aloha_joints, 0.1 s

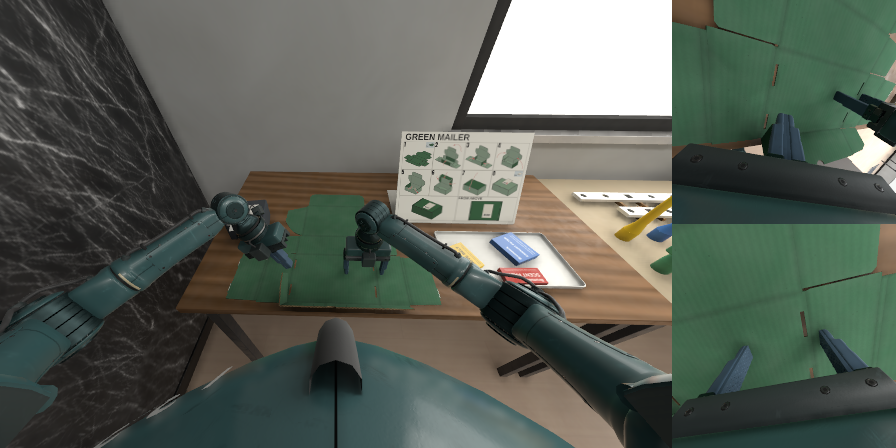R joints 44 16 -56 83 44 -97 51, 472 -81 15, 0 0 -100, -2 -100 0, 90. L joints 42 38 -50 95 76 -81 39, 456 130 70, -4 -44 -90, -2 -90 45, 0. Torso joints 413. Base. Head 0 45. Camera 109 0 564, 71 0 -71, 0 -100 0
[0.739, 0.663, -0.881, 1.653, 1.325, -1.420, 0.685, 0.00, 0.763, 0.283, -0.976, 1.441, 0.762, -1.697, 0.884, 0.82, 0.413, 0.000, 0.000, 0.000, 0.000, 0.787]

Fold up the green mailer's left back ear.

[0.840, 0.605, -0.943, 1.523, 1.204, -1.471, 0.663, 0.00, 0.750, 0.284, -0.984, 1.420, 0.763, -1.670, 0.861, 0.82, 0.412, 0.000, 0.000, 0.000, 0.001, 0.786]
